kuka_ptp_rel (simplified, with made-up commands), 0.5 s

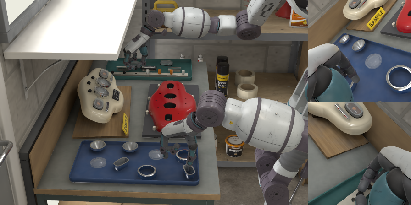R joints 24 37 -9 94 52 -64 -22, 666 -367 41, 1 0 -100, 87 49 1, 0, tips 24 43 134, 27 71 136, 9 55 81. L joints -7 36 13 122 50 -67 -18, 457 386 68, 0 0 -100, -90 43 0, 41, tips 22 -16 153, 21 -100 155, 8 -54 93. Torso joints 539. Base. Camera 451 1592 925, 6 -88 -48, -100 -6 -1

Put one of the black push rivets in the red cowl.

R: PTP_REL {A1 -0.87, A2 -0.16, A3 -0.21, A4 3.37, A5 -1.56, A6 -1.15, A7 2.80}
L: PTP_REL {A1 -0.07, A2 0.00, A3 0.07, A4 0.01, A5 0.06, A6 0.04, A7 -0.05}
L: GRIP(41.5)
